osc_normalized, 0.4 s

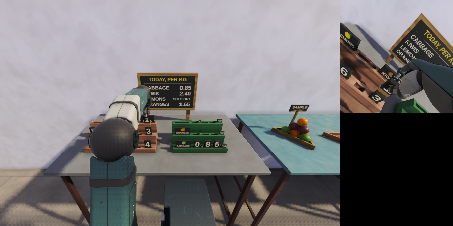R 87 -635 222, 1 -7 -100, 1 -100 7, 6, tips 15 34 124, 25 55 126, 7 56 125. Base. Head -90 28. Camera -59 82 630, 0 -88 -47, -100 0 0

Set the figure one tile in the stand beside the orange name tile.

[0.000, 0.000, 0.000, 0.000, 0.000, 0.000, 1.00, 0.000, 0.000, 0.000, 0.000, 0.000, 0.000, 0.000, 0.000, 0.000, -0.679, -0.001, 0.003, 0.000, 0.000]
